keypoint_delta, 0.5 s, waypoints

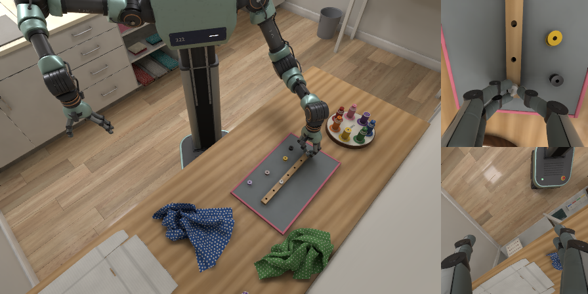R -514 785 684, 0 100 0, 99 0 16, 126, tips 0 -75 146, 12 74 147, -12 74 147. L 355 1015 740, 5 100 -6, -70 8 71, 6, tips 0 13 145, 12 -12 146, -12 -9 146. Base. Camera 1056, -3 80 61, 100 3 0

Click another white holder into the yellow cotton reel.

R500500500500499500500499500 L499480500506500496498500504t500492497i500508498m500505498 B500500500
